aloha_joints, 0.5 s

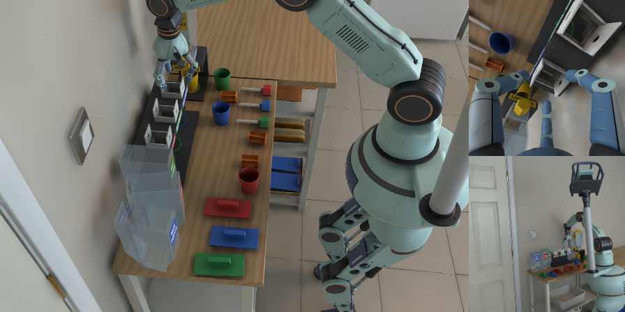R joints 15 42 68 1 62 -16, 602 -165 1011, 3 -2 -100, 100 0 3, 68, tips 0 -42 147, 36 21 146, -36 21 146. Torso joints 302. Base. Camera 317 843 1878, 7 -64 -76, -99 -10 -1
[0.262, 0.728, 1.187, 0.018, 1.088, -0.272, 0.48, 0.000, -0.042, 0.147, 0.036, 0.021, 0.146, -0.036, 0.021, 0.146, 0.302, 0.000, 0.000, 0.000]

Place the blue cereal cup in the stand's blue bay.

[0.246, 0.367, 1.749, -0.230, 0.604, -0.195, 0.48, 0.000, -0.042, 0.147, 0.036, 0.021, 0.146, -0.037, 0.022, 0.146, 0.302, 0.000, 0.000, 0.000]
